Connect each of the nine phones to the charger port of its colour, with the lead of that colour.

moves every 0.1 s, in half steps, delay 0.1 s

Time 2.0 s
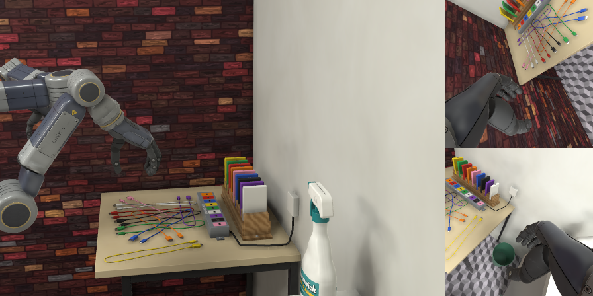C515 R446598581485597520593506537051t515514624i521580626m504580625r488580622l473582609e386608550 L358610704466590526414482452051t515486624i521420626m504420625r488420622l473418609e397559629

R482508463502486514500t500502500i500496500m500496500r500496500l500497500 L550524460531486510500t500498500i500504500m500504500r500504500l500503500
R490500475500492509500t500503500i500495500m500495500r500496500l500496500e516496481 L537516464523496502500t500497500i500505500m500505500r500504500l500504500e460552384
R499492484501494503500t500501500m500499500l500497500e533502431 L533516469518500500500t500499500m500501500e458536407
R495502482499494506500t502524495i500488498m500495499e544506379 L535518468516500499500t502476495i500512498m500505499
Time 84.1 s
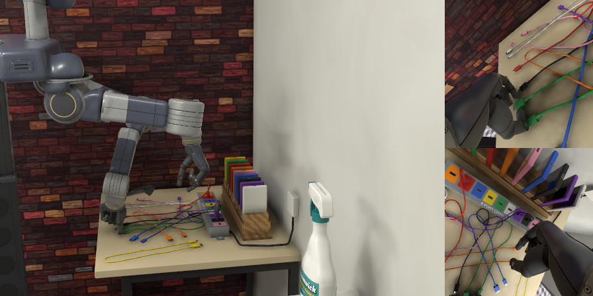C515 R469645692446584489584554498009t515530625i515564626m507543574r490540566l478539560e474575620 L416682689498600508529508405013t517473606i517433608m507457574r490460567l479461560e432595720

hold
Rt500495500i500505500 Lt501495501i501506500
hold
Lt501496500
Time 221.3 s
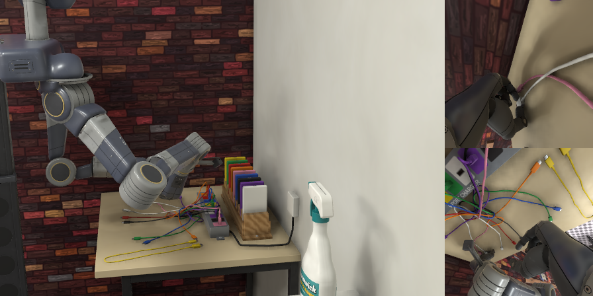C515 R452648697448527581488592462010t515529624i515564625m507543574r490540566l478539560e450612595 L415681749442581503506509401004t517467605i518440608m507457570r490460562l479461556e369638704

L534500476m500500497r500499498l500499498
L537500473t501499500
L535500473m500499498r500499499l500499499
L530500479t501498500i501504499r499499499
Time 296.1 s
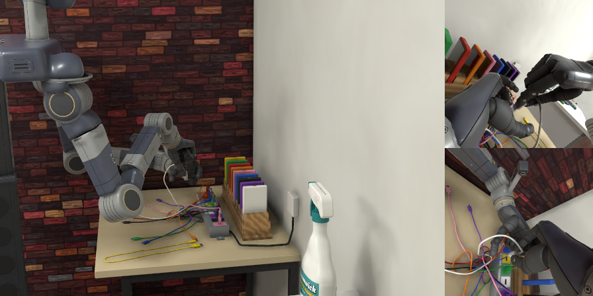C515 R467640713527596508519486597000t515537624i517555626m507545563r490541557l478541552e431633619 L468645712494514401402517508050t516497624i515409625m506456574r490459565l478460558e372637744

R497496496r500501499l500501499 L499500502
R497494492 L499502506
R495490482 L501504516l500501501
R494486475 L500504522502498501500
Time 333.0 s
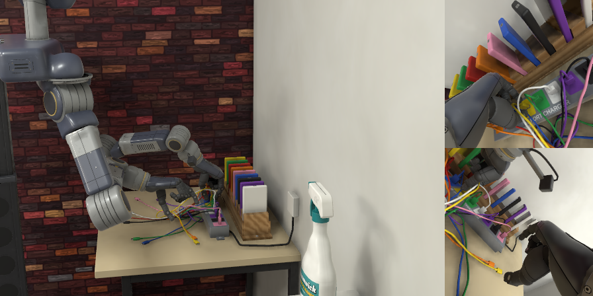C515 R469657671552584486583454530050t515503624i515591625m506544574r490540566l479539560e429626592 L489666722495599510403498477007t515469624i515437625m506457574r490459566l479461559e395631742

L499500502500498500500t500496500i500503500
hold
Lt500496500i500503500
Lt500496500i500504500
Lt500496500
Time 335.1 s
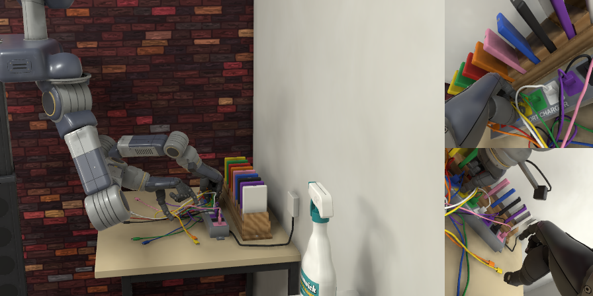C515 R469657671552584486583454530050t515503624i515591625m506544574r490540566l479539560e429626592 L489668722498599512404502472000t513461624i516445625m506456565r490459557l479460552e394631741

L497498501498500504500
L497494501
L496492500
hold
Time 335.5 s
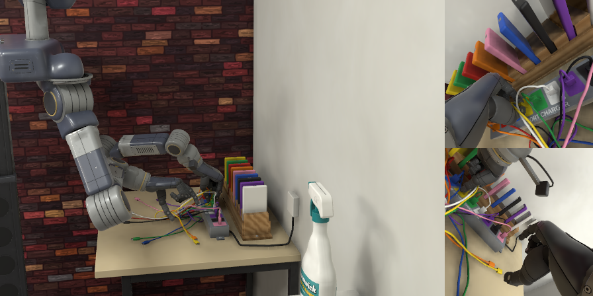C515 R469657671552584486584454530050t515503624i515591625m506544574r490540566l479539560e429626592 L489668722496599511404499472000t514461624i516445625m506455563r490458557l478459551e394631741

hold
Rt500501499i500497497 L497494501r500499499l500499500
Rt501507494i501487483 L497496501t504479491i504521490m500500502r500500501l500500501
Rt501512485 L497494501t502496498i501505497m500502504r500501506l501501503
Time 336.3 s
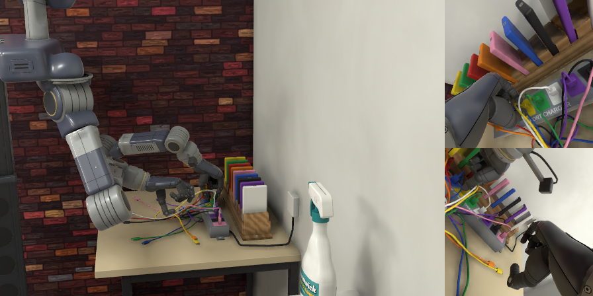C515 R469657671552584486583454530026t516517608i517573608m506544574r490540566l479539560e429626592 L489664722496599511404500472006t515468624i515438625m507456572r490460564l478460557e395631742

R499498497t501510499i500495500 L497436501i500499500m500500502
R508494484501502507500t499497500i500499500 L490442502496508498500t500499500
R517490464500502518500t499498500i500497499m500500498r500500498l500500498 L480454504494520495500l500500501
R530500441502502528500t500499500i500498500m500500501r500501500l500499500 L469460509491534491500
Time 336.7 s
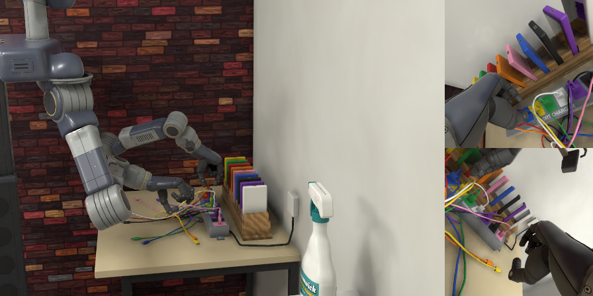C515 R470656669548586486586457529016t517524606i517567608m506544574r490540566l479539560e429625590 L488652722498600509403500476011t515471625i515435625m507457574r490460566l478460558e397629743

R541516424503502535500t501503500m500500501r500500501 L462460511491544487500
R543528428505496536500t501504500r500500501l500500501 L463462509496550480500e440520514
R539534446510488534500t500501500i500499500 L470466503502550477500l501501501e444518506
R527542482515478529500t500503499i501496499m500500498r500500499l501501499 L477472502508546473500e447516495
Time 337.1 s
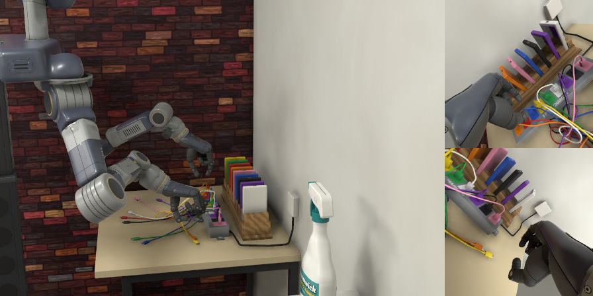C515 R478661654526596489593479530013t517526606i517565608m506543574r490540566l478539560e428613575 L481644724512599504401512509010t515471624i515435625m507456574r490460566l478460559e386634746

R515546516517472526500t500501500i500499500m499500500r500500499l501500500 L482476500512544470500
R504548529516474519500t500504499i500497499m500500499r500500499l501500499 L487478498513542468500
R499544526510482511500t500501500i499502500m500500501r500500501l500500501 L492480498513542468500
R496528513 L495480496514542471500
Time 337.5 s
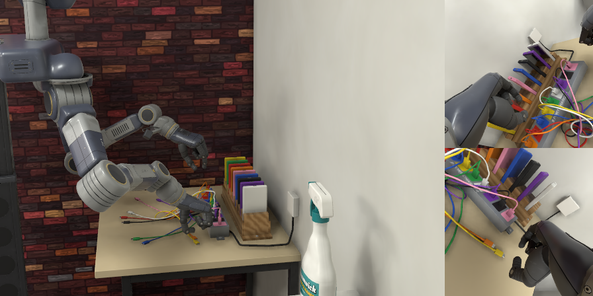C515 R481671657510599503589490545009t517529606i518563607m506543573r490540565l479539559e431604569 L479639723535594504414530541010t515471624i515435625m507456574r490460566l479461560e374637743

R497508505502498501500t500499501 L500480496514542471500
R497500501 L503482495514542471500
L505484494515542474500
L507486495512536479500
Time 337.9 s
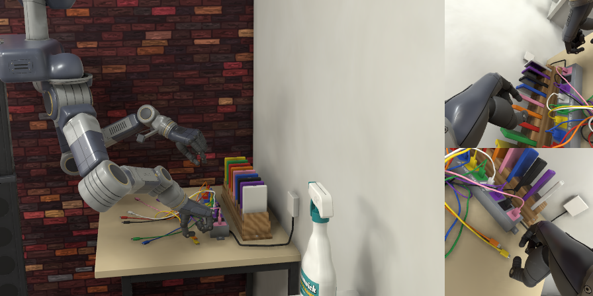C515 R481674658508600504588491547010t517529606i518565607m506543574r490540566l479539560e432604570 L480634722555584499439540569010t515471624i515435625m507456574r490460566l479461560e370638743

L506490496510528485500
L503496499504516491500
hold
hold
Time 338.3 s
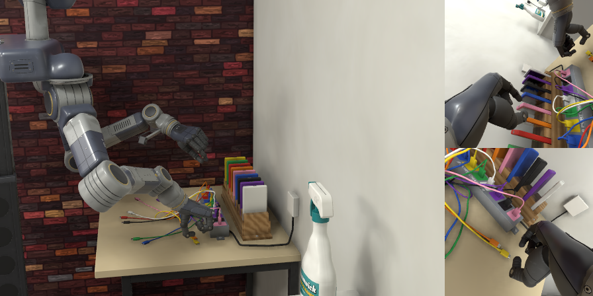C515 R481674658508600504588491547010t517529607i518565607m506543574r490540566l479539560e432604570 L482632721562578494456541580010t515471624i515435625m507456574r490460566l479461560e372636747

R494520508
R490540517502502501500
R490538515
R494524508500502500500
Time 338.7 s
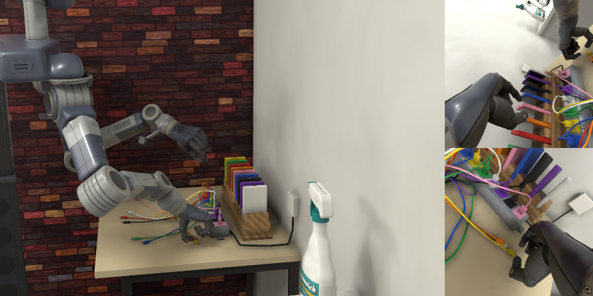C515 R480679660508600505588491546010t517529607i518565607m506543574r490540566l479539560e431608572 L482632721562578494456541580010t515471624i515435625m507456574r490460566l479461560e372636747

R496516503
R497512501 L496498498
hold
hold
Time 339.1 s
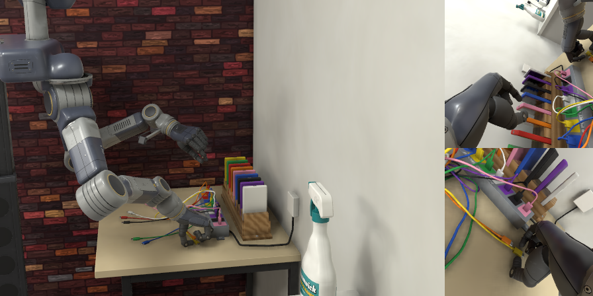C515 R479682661508600505589491545010t517529606i518565607m506543574r490540566l479539560e429611574 L482632721562578494456541580010t515471624i515435625m507456574r490460566l479461560e372636747

hold
Rt501504501i500496501 Lt500505500i500495500
hold
Ri501495500
Rt501502500i501494499
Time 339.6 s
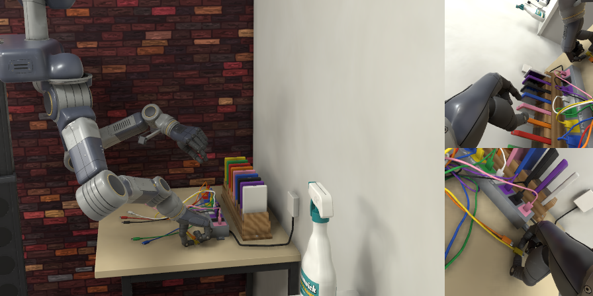C515 R479682661508600504589491545005t517532606i518562608m506543574r490540566l479539560e429611574 L482632721562578494456541580016t515475625i515431625m507456574r490460566l479461560e372636747

Rt500502500i501494499
R500502500i500495500
Rt500499500i500499499
Rt501502499i501497498m500500498r500500498l500500498
Rt501505497i501494496m500500497r500500497l501500497
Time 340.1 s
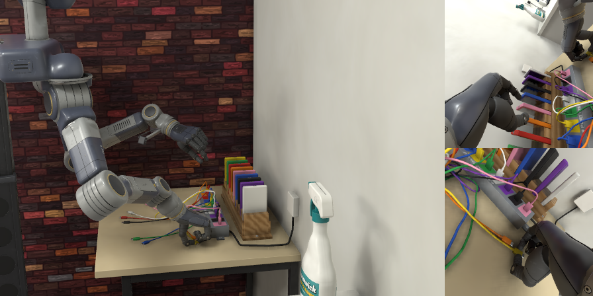C515 R479682661508600505589491545002t517533606i518557608m506543574r490540566l479539560e429611574 L482632721562578494456541580017t515476624i515431625m507456574r490460566l479461560e372636747

Rt501506498m500500497
R498500499t500507497i501492496m500500497r500500497l501501497
R498494499m500500497r500500497
R498484499m500500497l500500498
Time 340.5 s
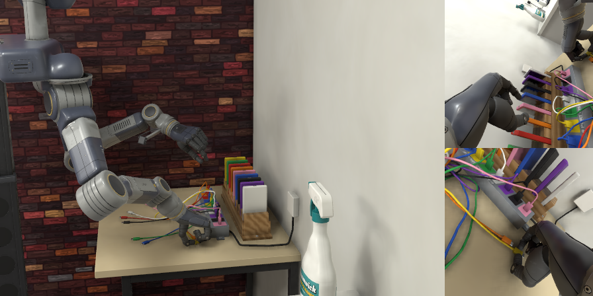C515 R479682661508600505589491545001t518534606i518557608m506543571r490540563l479539557e429611574 L482632721562578494456541580018t515476624i515431625m507456574r490460566l479461560e372636747

R498472499t501507497m500500497r500500497l500500498
R497466501 L497500501500498500500
R490464497m500500497r500501497l500501498 L499502497498490499500
R479464492 L499508493496478498500
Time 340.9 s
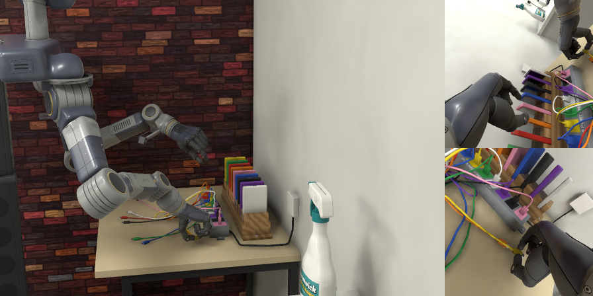C515 R479678661508600505589491545001t518534606i518557608m506543567r490540560l479540554e430609573 L482632721562578494456541580018t515476624i515431625m507456574r490460566l479461560e372636747

R457470497510506503500m500500497r500501498l500501498 L499514488494464499500
R443476508520512505500 L499516488493452497500
R446476530528516507500t500507496m500501498r500501498l500501498 L497516488494448495500
R457476548530518508500 L494514490495452491500
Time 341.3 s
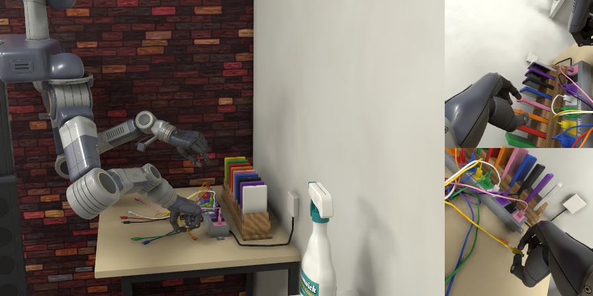C515 R473672661507599509590490542001t518534606i518557608m506544564r490541558l478541552e423609569 L482635720563578504441544567018t515476624i515431625m507456574r490460566l479461560e366640736

R471476561531518508500e469542527 L491510496498466486500
R481474568531516510500m500501500r499502499e492534531 L489508499504480482500
R488470572531514510500e506530534 L486504502508494484500
R492470572531512510500e500534538 L484502506510506485500
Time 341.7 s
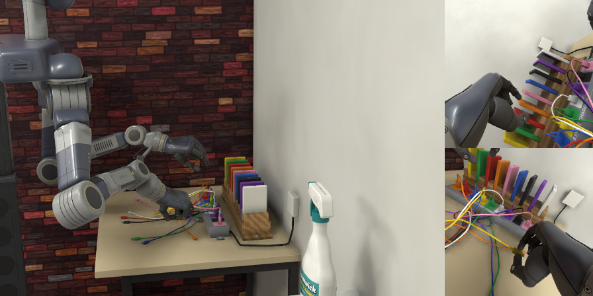C515 R465665674503594533596488526002t518534606i518557608m506545563r490542556l478542551e416617574 L481638719566572522428553545018t515476624i515431625m507456574r490460566l479461560e356640722

R495472571533508509500e493536539 L483498507509514486500
R497470572533506509500 L484496510510520489500
R499468571533502509500 L483492512511526492500
R501468572534498507500 L481488516511532492500
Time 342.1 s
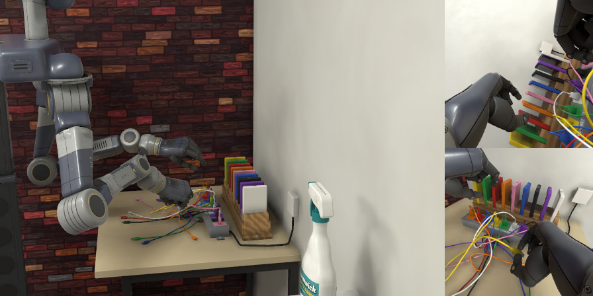C515 R464659690499584555598490516002t518534606i518557608m506545563r490543556l478542551e415625583 L478637720574564520438556555018t515476624i515431625m507456574r490460566l479461560e351639716

R506470571535496506500 L478480518511540496500
R506470571535494506500 L476474522510546503500
R508470571536492504500 L474468527507550512500
R508468571539492503500 L470466530506548525500
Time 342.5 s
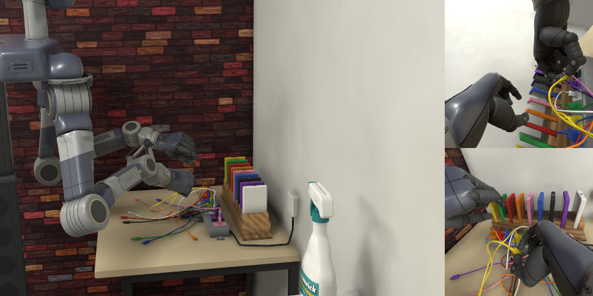C515 R465652707493567574598492517002t518534606i518557608m506545563r490543556l478542551e415631592 L474633723579561503457552574018t515476624i515431625m507456574r490460566l479461560e356640720

R509470569539490501500 L472464531503542539500
R510472562538490500500 L476466531504536548500
R509480546529492499500 L485478522505526545500
R504488529521494499500 L495490511504516533500
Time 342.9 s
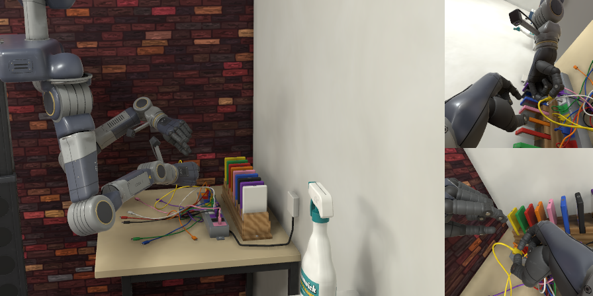C515 R467644723486543589597488521002t518534606i518557608m506545563r490543556l478542551e417634600 L468627729560578482472541587018t515476624i515431625m507456574r490460566l479461560e374638741

R501492512 L496498503502508519500
R500494500504500500500
R497498496
hold
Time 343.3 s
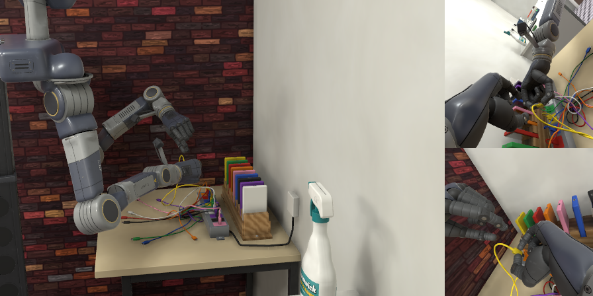C515 R468642727484535592596486522002t518534606i518557608m506545563r490543556l478542551e419634603 L467626731545587480473535590018t515476624i515431625m507456574r490460566l479461560e381634749

L500500500t500497500i499501500
L507516499496502498500t500494500i499504500
L514538493493504497500t500494500i500504500
L507548486493504497500t500495500i500505500
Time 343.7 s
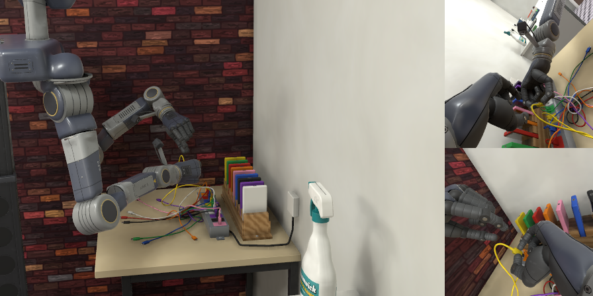C515 R468642727484535592596486522002t518534606i518557608m506545563r490543556l478542551e419634603 L467627731545587479473536589015t515473625i515431625m507456574r490460566l479461560e381634748

L492544480t500496500i500505500
L486530482t500496500i500504500
L488516488t500495500i501505500
L494506495t500495500i501505500
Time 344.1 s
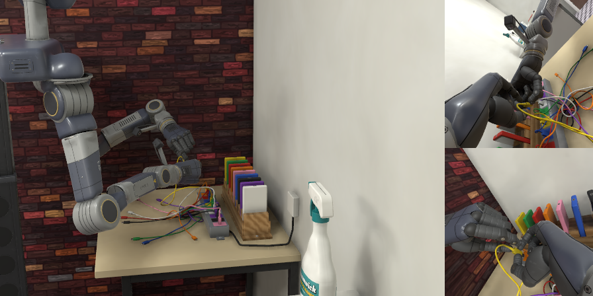C515 R468642727484535592596486522002t518534606i518557608m506545563r490543556l478542551e419634603 L467637727546585475476539589006t515468625i515437625m507456574r490460566l479461560e377637743

Lt500495500i501505500
L498500499t500495500i500505500
Lt500495500i500505500
Lt500500499i500505500
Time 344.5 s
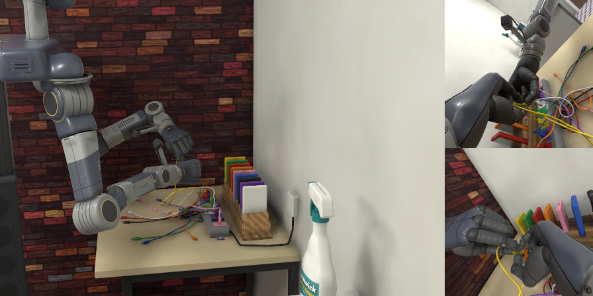C515 R468642727484535592596486522002t518534606i518557608m506545563r490543556l478542551e419634603 L467638727546585475476539589000t515463625i516443626m507456574r490460566l479461560e376637742

Lt501494498i501505498
Lt501489497i502510497m500500498r500499498l500499498
Ri501493497 Lt501484495i502513495m500500497r500500497l500500497
Rt500503499i500497499 Lm500500497l501500497
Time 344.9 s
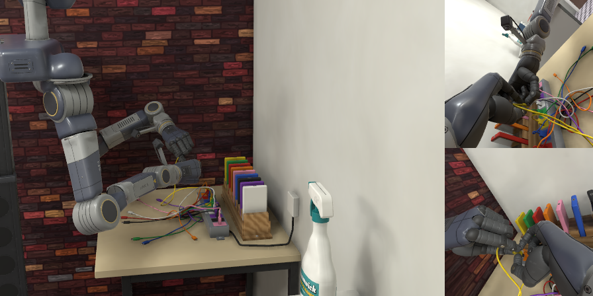C515 R468642727484535592596486522002t517534606i518557608m506545563r490543556l478542551e419634603 L467638726546585475476539589000t515462625i516444626m507456574r490460566l479461559e376637742

R499498497t500499500i500501500 Lm500500497r500500497l501500497
R499498493t500498500i500502500 L498498499m500500497r500500497
R500498487t500496501i499503500 L497496501m500500497l500500498
R504496473t500496500i499504499 L496490503m500500497r500500497l500500498
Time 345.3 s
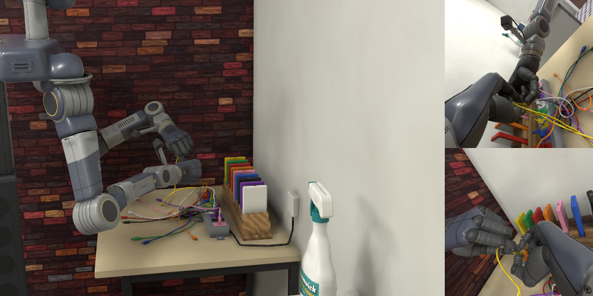C515 R468642726484535592596486522003t517533606i518558608m506545563r490543556l478542551e419634602 L467638726546585475476539589000t514460624i516444626m507456570r490460562l479461556e376637742

R509492458t500491500i499511499m500499504r500499502l500499501 L496484505
R507492461497500501500t499485502i498517499m500498507r500498506l501498505 L497484505507496495500m500500497r500499497l500499498
R503496475494500504500t497482509i497523511m500498508r500498504l500498504 L502488505516490490500
R502500487492500507500t498482516i498522518m500500506r501497504l501498504 L510492507528482483500m500500497l500499498
